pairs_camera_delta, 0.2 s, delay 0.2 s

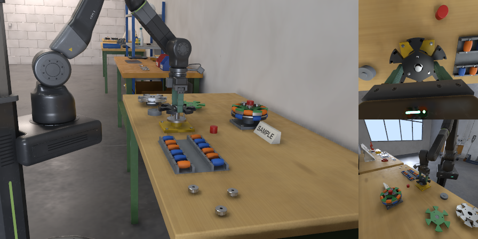R -8 -50 1284, -3 96 27, 24 27 -93, 80. Base. Camera 388, 3 -96 -27

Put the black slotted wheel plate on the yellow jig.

position x=-1 y=+23 z=+6 rotation rx=+0.0 ry=-0.1 rz=+0.1 grip=-9
